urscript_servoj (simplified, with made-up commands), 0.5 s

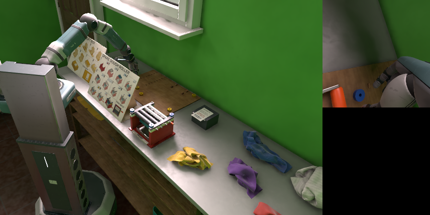R joints 31 55 85 11 -25, 609 -325 924, -21 -17 -96, 97 -18 -17, 24, tips 15 20 125, 15 74 126, 6 43 74. Torso joints 747. Base. Camera -1051 -747 1890, 80 11 -59, 15 -99 2
servoj([0.5346, 0.9627, 1.4776, 0.1955, -0.4311])
rq_move(192)
set_thumb([0.015, 0.020, 0.125])
set_index([0.015, 0.074, 0.126])
set_middle([0.006, 0.043, 0.074])
set_torso([0.747])
set_base([0.000, 0.000, 0.0000])

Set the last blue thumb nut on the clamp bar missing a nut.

servoj([0.5341, 1.0373, 1.4543, 0.1435, -0.4302])
rq_move(193)
set_base([0.000, 0.000, 0.0001])
